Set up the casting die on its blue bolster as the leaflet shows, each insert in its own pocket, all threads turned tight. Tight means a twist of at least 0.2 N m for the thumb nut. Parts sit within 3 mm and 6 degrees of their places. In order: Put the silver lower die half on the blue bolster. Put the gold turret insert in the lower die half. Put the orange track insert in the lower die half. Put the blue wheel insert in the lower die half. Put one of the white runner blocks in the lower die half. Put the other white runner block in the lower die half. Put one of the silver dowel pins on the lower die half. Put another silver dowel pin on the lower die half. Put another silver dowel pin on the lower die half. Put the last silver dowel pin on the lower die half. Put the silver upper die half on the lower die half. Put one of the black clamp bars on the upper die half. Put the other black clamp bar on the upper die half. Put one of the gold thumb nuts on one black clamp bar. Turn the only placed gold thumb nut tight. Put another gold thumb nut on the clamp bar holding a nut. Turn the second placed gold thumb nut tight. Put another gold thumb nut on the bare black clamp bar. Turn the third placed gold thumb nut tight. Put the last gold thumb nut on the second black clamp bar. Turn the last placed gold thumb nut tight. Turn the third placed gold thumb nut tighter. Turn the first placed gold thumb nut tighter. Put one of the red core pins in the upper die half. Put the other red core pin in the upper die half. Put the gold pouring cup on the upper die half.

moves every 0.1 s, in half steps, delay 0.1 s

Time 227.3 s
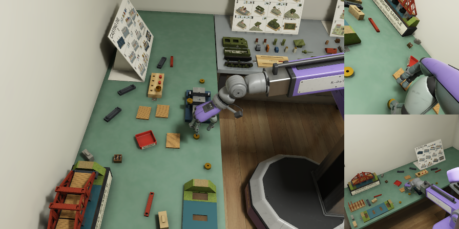C549 R534715423501600502406501467036t515522622i524573623m507573623r492531578l482532570e584660435

R513504433494382499500
R514508435496382498500
R514514435496382498500
R514520435496384498500
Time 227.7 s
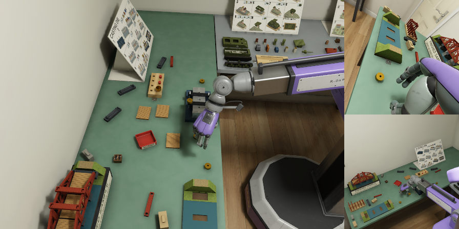C549 R537716410499600502457502410036t515522622i524573623m507573623r492531578l482532570e572661437

R512530436496388498500
R512542442498398497500
R510550456498422497500
R507554472498448497500
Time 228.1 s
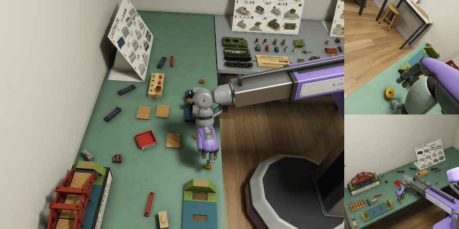C549 R539723398499600501527501404036t515522622i524573623m507573623r492531578l482532570e555666428

R505542486499474498500
R502522496499490498500
R503504500
hold
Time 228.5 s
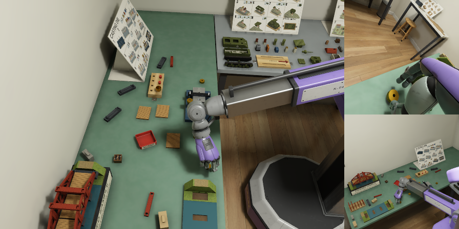C549 R539731395500600500544500410036t515522622i524573623m507573623r492531578l482532570e548674422

hold
R501512504
R499524506
R499524506
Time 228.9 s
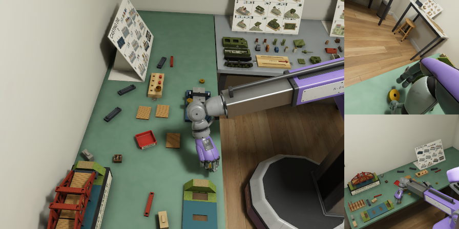C549 R540731395500600500544500410036t515522622i524573623m507573623r492531578l482532570e548675422

R500516503
R501508502
hold
hold
